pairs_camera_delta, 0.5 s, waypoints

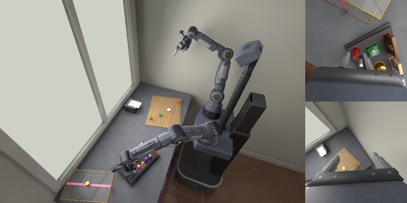R 225 -424 1383, -30 38 87, 77 -44 46, 105. L -149 484 1066, 0 72 69, -25 -67 70, 37. Base. Camera 1169, 0 -72 -70

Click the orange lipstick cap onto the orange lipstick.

R: position x=+0 y=+0 z=+0 rotation rx=-0.1 ry=+0.0 rz=+0.0 | L: position x=+43 y=-86 z=+24 rotation rx=-0.1 ry=+0.0 rz=+0.8 | base forward=+0 left=+0 turn_left=+0.0
